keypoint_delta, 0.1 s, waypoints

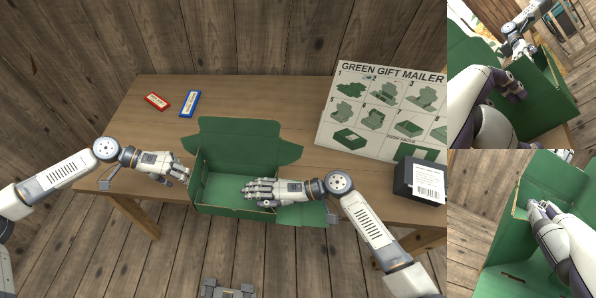R 75 725 299, -46 88 -9, -87 -43 23, 27, tips 48 106 74, 27 143 97, 5 153 102, -18 144 97, -40 121 86. L -204 629 356, 42 91 -6, -90 42 12, 59, tips 15 -9 124, 24 -82 126, 6 -84 125, -10 -40 66, -21 -39 60. Base. Camera 1533, -8 80 60, 100 10 0

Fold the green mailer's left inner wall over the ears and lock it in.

R500513502505502495497499498t505497502i500500500m500500500r500500501l499500500 L515500501503495500480511502t500490500i500506500m500507500r500500500l500500500 B500500500
